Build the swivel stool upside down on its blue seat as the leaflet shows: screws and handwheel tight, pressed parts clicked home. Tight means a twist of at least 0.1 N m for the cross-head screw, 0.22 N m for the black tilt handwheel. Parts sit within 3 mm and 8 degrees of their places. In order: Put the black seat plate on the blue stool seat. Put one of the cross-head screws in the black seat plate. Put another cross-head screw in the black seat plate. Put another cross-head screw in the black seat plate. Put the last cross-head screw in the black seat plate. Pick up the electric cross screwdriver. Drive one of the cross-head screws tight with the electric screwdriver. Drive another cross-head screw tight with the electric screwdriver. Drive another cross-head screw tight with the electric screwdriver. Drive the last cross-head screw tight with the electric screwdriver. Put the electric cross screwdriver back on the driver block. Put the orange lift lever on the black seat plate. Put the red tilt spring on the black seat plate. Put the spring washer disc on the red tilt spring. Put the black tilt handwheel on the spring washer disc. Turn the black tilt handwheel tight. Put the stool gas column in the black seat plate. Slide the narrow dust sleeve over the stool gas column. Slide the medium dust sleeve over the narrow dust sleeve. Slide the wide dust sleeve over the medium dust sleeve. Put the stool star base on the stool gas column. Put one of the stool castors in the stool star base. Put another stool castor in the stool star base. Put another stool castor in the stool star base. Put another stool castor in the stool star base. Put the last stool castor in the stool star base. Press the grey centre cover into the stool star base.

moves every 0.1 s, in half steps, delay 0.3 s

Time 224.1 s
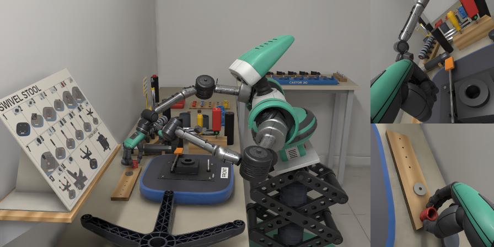C519 R440683657500600500423500437022t515528625i524565625m507565625r490540564l479540558e521613724 L485654624496595532512532406000t521456580i518452625m507456574r490460566l478461559e555634541

R520444492500492500500r500500497l500500498 L496448449502500501500
R539434483500486500500t501510497m499494498l500501498 L495438440
R559432473501480498500r500501497l500501498 L495434436
R570430469501474498500t501511497i500495498l500501498 L494434435
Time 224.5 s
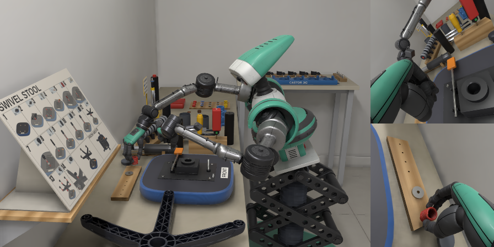C519 R441676656500600500424500435021t515528625i524565625m507565625r490540560l479540555e522611725 L485648618496595532512532406000t521456580i518452625m507456574r490460566l478461559e556633541

R571430468500474500500t501512497i499494498l500501498 L494436435
R570430469500474500500m500494498r500501498l500501498 L494442444e487488505
R571430468501474498500 L496452454
R574432467499472497500r499501499e514468507 L499464466
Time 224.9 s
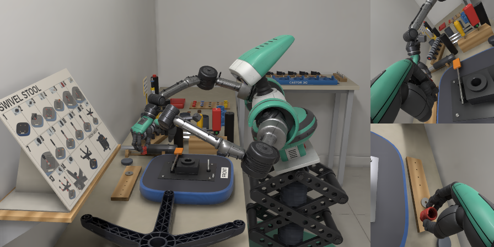C519 R453662651500600500435500424021t515529624i524564625m506564625r490541557l478541553e524603730 L483634605495594533512533406000t521456580i518452625m507456574r490460566l478461559e557630540

R576438466499472497500 L499476475
R581448466501472498500
R585458461500470500500 L501496498
R588470460498468499500e504490500 L502498501
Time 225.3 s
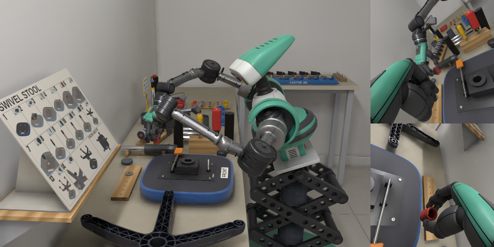C519 R469647644500600500451500413020t515529624i523564625m506564625r490542556l478542551e528596733 L483625595496594533512533406000t521456580i518452625m507456574r490460566l478461559e555628541

R588482460499466497500e502496496
R590498461501464498500e497502492
R591510459501464498500e494506488
R591514457498466499500e494506486
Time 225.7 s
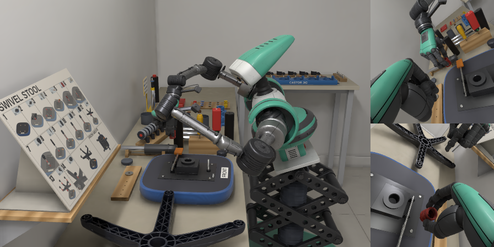C519 R487639636500600500472500404020t515529624i523564625m506564625r490542556l478542551e530592734 L482624594496594532512533406000t521456580i518452625m507456574r490460566l478461559e554628541

R593518458498466499500
R587522462500468500500t500512497r500501500
R576524466501470498500
R553532477499480497500e492512480
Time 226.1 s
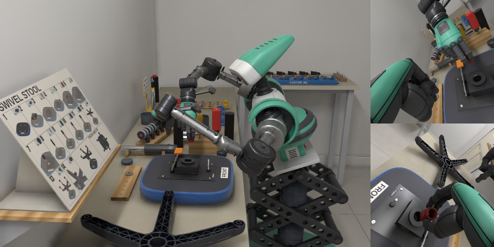C519 R507642627500600500498500400020t515529624i523564625m506564625r490542556l478542551e529593732 L482624594496595532512533406000t521456580i518452625m507456574r490460566l478461559e554628541

R530540488498490499500
R511540496
R503536499
R500518500
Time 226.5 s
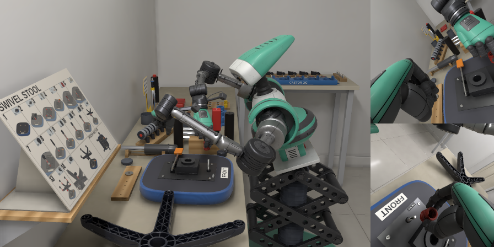C519 R521648621500600500516500401020t514529624i523564625m506564625r490543556l478542551e527596727 L482624594496594532512533406000t521456580i518452625m507456574r490460566l478461559e554628541

R500506500
hold
hold
R501506503503500499500
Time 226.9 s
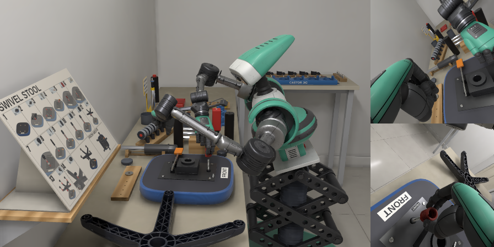C519 R522654621500600500517500401020t514529624i523564625m506564625r490543556l478542551e526598727 L482624594496595532512533406000t521456580i518452625m507456574r490460566l478461559e554628541

R503516504505500498500
R503522504
R502526501
R502532501e497506496
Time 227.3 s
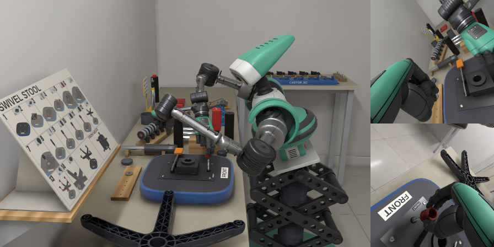C519 R522655621501600501517501401020t514529624i523564625m506564625r490543556l478542551e526598726 L482624594496595532512533406000t521456580i518452625m507456574r490460566l478461559e555628541

R502540501
R500540500
R500534500
R502520501
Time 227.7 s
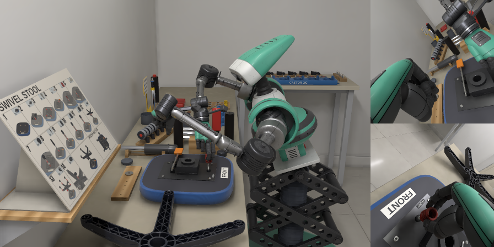C519 R522662621501600502517502401020t514529624i523564625m506564625r490543556l478542551e525600726 L482624594496595532512533406000t521456580i518452625m507456574r490460566l478461559e554628541

hold
hold
hold
R500500500
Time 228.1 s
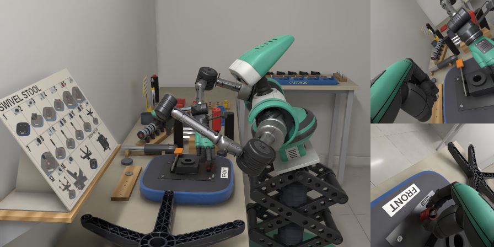C519 R522668621501600502517502401020t514529624i523564625m506564625r490543556l478542551e524603725 L482624594496595532512533406000t521456580i518452625m507456574r490460566l478461559e554628541

R500504500
R500508500
R500510500
R500510500
R500498500
hold
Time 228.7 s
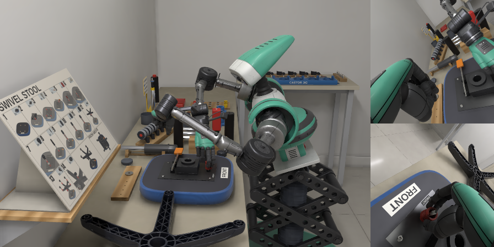C519 R522669621501600502517502401020t514529624i523564625m506564625r490543556l478542551e524603725 L482624594496595532512533406000t521456580i518452625m507456574r490460566l478461559e554628541

hold
hold
hold
hold
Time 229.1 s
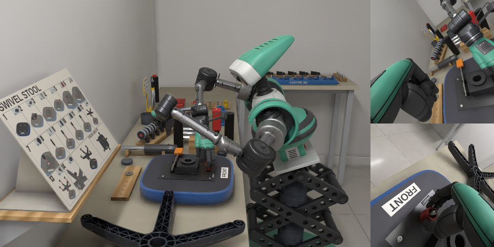C519 R522669621501600502517502401020t514529624i523564625m506564625r490543556l478542551e524604725 L482624594496594532512533406000t521456580i518452625m507456574r490460566l478461559e554628541

Lt500500502i499497501
Lt499502518i498483504
Lt496519538i497466504
Lt495542541i498456501
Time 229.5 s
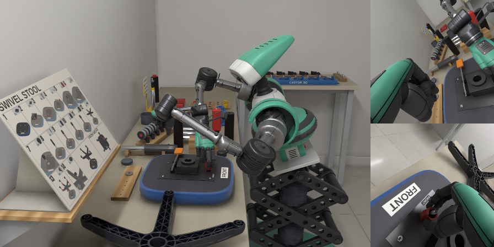C519 R522669621501600502517502401020t514529624i523564625m506564625r490543556l478542551e524604725 L482624594496594532512533406000t521456580i518452625m507456574r490460566l478461559e554628541

Lt495552525i499460496l501500500
Lt497540507i500476496
Lt499519499i500485496
Lt500507499
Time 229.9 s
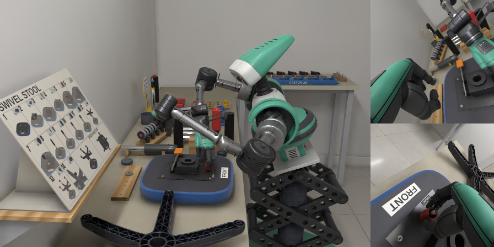C519 R522669621501600502517502401020t514529624i523564625m506564625r490543556l478542551e524604725 L482624594496595532512533406017t518471616i515422629m507456574r490460566l478461559e554628541

Lt500503499
hold
Rt501506499i500497499m500497499 L500490500t500493501i501506502
R502498501t500501500i500499500m500499500 L500474500t500488501i501511501
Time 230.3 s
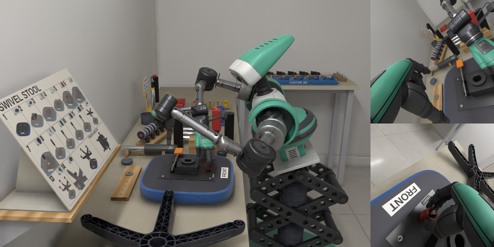C519 R522669621501600502517502401020t514529624i523564625m506564625r490543556l478542551e524604725 L482624594496595532512533406070t515511624i515396624m507456574r490460566l479461559e554628541

Rt500499500i500501500m500501500 L494470508498498499500t500485500i500511501
Rt500499500i500502500m500502500 L480482524496492498500t500488496i500511497
R500498500t500498500i500503500m500503500 L465512536495488497500t500489490i500512489
R500494500t500498500i500503500m500503500 L454546545491486496500t501488484i501514483
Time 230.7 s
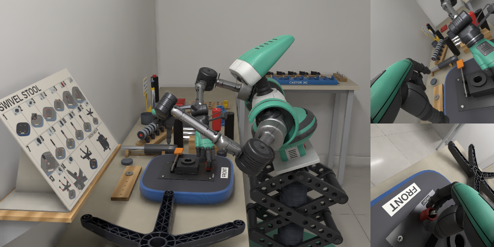C519 R522669621501600502517502401021t514528625i524564625m506565625r490543556l478542551e524604725 L482622594496594532512533406062t515506624i515400625m507456574r490460566l479461559e553628542

R500486500t501492500i500508500m500508500r500500503l501498502 L452568548491484496500t501491490i500508492
R500472500t501493500i500506500r500499504l500499503 L452574550490482497500t499498499i499502499m500500498r500500498l500499499
R500456500i500505500r500498507l501498506 L452574550490482497500t499498496i500501496m499500500r500500499l500499500
R500444500l500499503 L452574550490482497500t499499498i500501497m500500499
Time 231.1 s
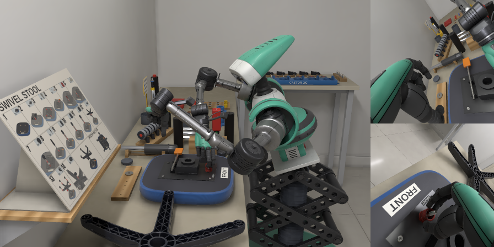C519 R522668621501600502517502401027t514526625i524567625m506568626r490543556l478542551e524603725 L475624601496596528520528406037t516489615i516418615m507456574r490460566l479461559e547629545

R500446500r500500503e510476503 L450574549490482497500i500501498m500500499r500500499l501500499e472514522
R502458501r500500502l500500502 L449576551490482497500t500500499i500499499m500500501r500500501l501500500e470514526
R502474501r500500502 L449576551490482497500t500499500i500502498m500501500r500500499
R500488500 L452576550490484497500t501500498i501500497m500500501r500500501
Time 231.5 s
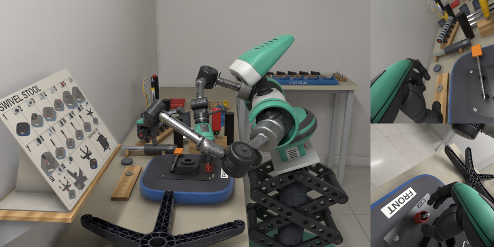C519 R522660621501600502517502401040t515519625i524574625m506575626r490541562l478540556e525601726 L465640611495598520533521408030t516484609i516422609m506456574r490460565l478461559e541634549

Rr500500502l501500502 L450576549491484496500t500499499i500501500
Rr500499501 L450574549490482497500t500500499i500499500m500500501
L450574549490482497500
Rl500499501 L452574550490482497500i500500499
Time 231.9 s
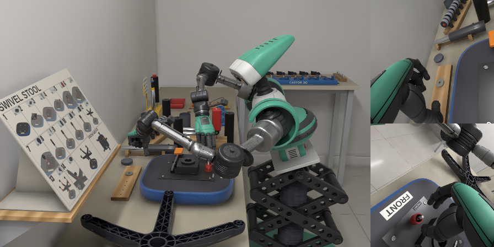C519 R522654621501600502517502401040t515519625i524574625m506575626r490541565l478540558e526598726 L454656622496599513545513411029t516484608i516423608m506457573r490460565l479461559e534638556

L453570546490484497500
L458562542492486498500e470508548
L467548533494488499500
L476534522496490500500
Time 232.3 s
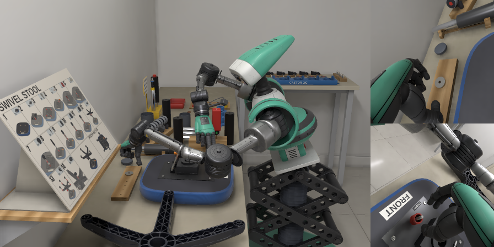C519 R522653621501600502517502401040t515519625i524574625m506575626r490540566l479539559e526598726 L443672632499600505556505417029t515484607i516422608m506457574r490460566l479461559e526642567

L488518512497494501500
L496508505
hold
hold
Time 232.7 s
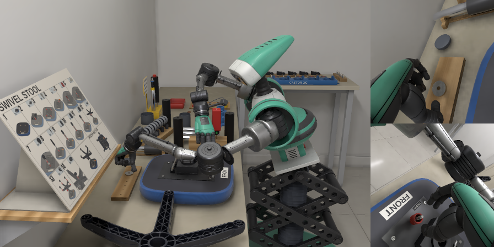C519 R522654621501600502517502401040t515519625i524574625m506575626r490540566l478539560e526598726 L435683639500600501563500422029t515484607i516422607m506457574r490460566l479461559e520644576

hold
L501506503
L500512504
L499516506
L499514506
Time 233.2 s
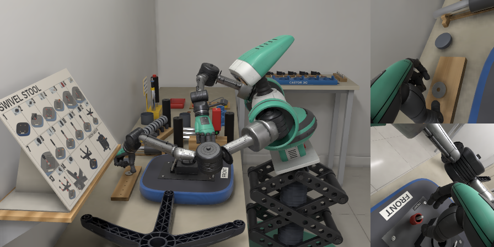C519 R522654621501600502517502401040t515519625i524574625m506575626r490540566l478539560e526598726 L435684640500600500564500423029t515484607i516422607m506457574r490460566l479461559e520644577

hold
hold
hold
hold
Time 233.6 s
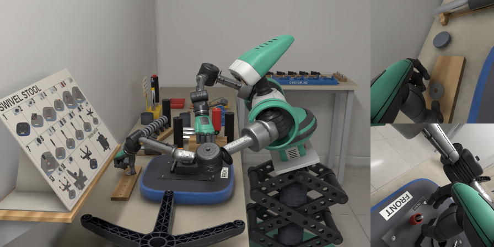C519 R522654621501600502517502401040t515519625i524574625m506575626r490540566l478539560e526598726 L434687641500600500564500423029t515484607i516422607m506457574r490460566l479461559e520645578

L500500500
L500504500
L500508500
L500510500
L500510500
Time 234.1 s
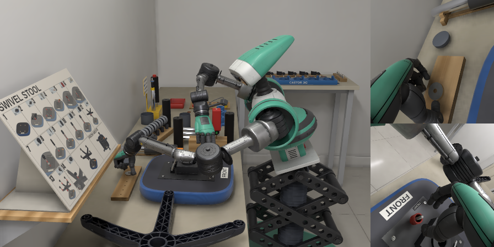C519 R522654621501600502517502401040t515519625i524574625m506575626r490540566l478539560e526598726 L434687641500600500564500423029t515484607i516422607m506457574r490460566l479461559e520645578

L500508500
L500508500
L500512500
L500500500t500501500
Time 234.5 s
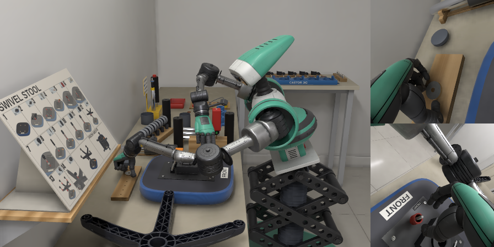C519 R522654621501600502517502401040t515519625i524574625m506575626r490540566l478539560e526598726 L434689641500600500564500423029t515484607i516422607m506457574r490460566l479461559e520646578

hold
Lt501501500
hold
hold
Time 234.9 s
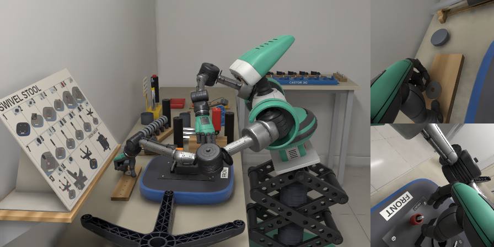C519 R522654621501600502517502401040t515519625i524574625m506575626r490540566l478539560e526598726 L434689641500600500564500423029t515484607i516422607m506457574r490460566l479461559e520646578

hold
L502500501t501496499i501504500
L506500501t501495499i501505500
L508500502
Lt500496500i500505500
Li500505500
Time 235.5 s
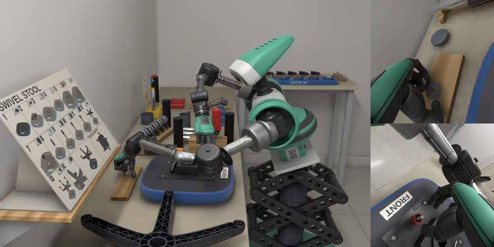C519 R522654621501600502517502401040t515519625i524574625m506575626r490540566l478539560e526598726 L434689641500600500564500423029t516484607i516423607m506457574r490460566l479461559e520646578

hold
hold
Lt500501500m500500499
Lt500500499i500502499m500500497r500500497l500500498
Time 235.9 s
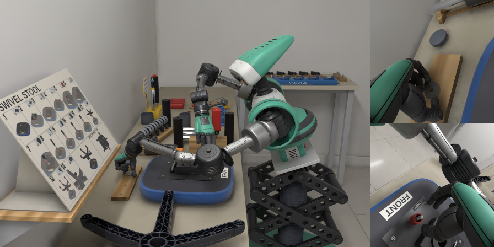C519 R522654621501600502517502401040t515519625i524574625m506575626r490540566l478539560e526598726 L435689642500600500564500423020t517478606i517429607m506457574r490460566l479461559e520647577

Lt500498499i500503499
Lt500497499m500500497r500500497l500500497
Lt500497500m500500497r500500497
Li500503500m500500497l500500498
Lm500500497r500499498l500499498
R500498504 L500496500i501504499m500500497r500499498
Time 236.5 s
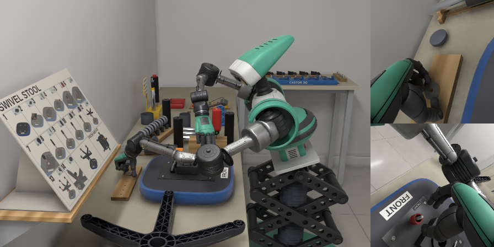C519 R522654621501600502517502401040t515519625i524574625m506575626r490540566l478539560e526598726 L435689642500600500564500423019t517478606i517431607m506457571r490460563l479460557e520647577

R499494521 L500484500m500499498l500499498
R496490545 L504470500
R493486570 L513452500500506500500t500499499i500503499r499499499
R493480590e520502583 L529440499502514501500r499499500
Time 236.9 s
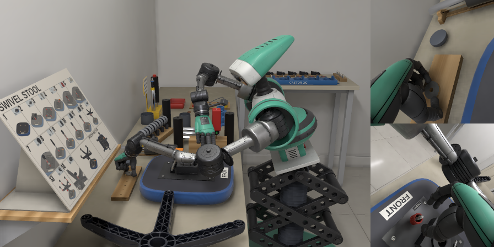C519 R522653622501600502517502401040t515519625i524574625m506575626r490540566l478539560e526598726 L435689642500600500564500423018t517477606i517431608m506457568r490459560l479460555e520646577

R494478601e529502592 L554434495503524499500m500500501l500500501
R498476606 L574434489504530497500t500498499i501503499r500500501
R504476606 L585442485504534497500t500498500i500503500
R510476596 L580452485503532499500t500497501i500502501m500501507r500501507l501502506
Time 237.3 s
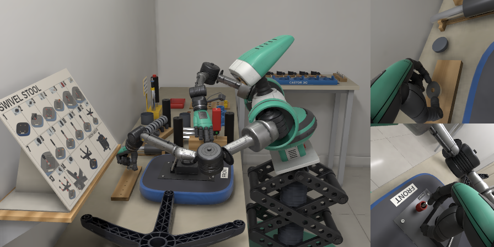C519 R520651635501600502517502401040t515519625i524574625m506575626r490540566l478539560e528599740 L438680641500600500560501420018t517477606i517432608m506456567r490458559l478459553e521644575

R509486555e532498544 L548474492503520499500t500496501i500504501r500501506e513498477
L517492497t501496501i501504501r500501505e502498492
Lt501496500i501505500l500500501
R498498499 Lt501496500i501505500
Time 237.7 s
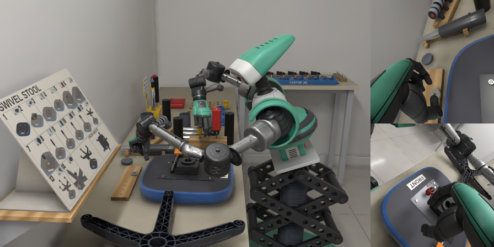C519 R521646657501600501517501401040t515519625i524574625m506575626r490540566l478539560e537602760 L455668639500600502540502408013t517474606i518436607m506456569r490459561l478460555e527641565

Li500505500
Lt500497500i500505500
Lt499497500i500505500
L500500500t500496500i501505500
